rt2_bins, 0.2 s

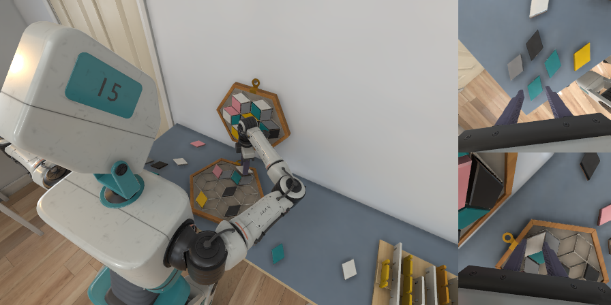R 534 -137 58, 0 0 -100, -82 -57 0, 43. L 307 359 52, 1 0 -100, -57 -82 0, 58. Base. Camera -75 -358 834, 62 31 -72, 45 -89 0

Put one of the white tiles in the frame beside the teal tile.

0 128 128 128 128 128 128 189 128 129 124 128 130 133 140 128 128 128
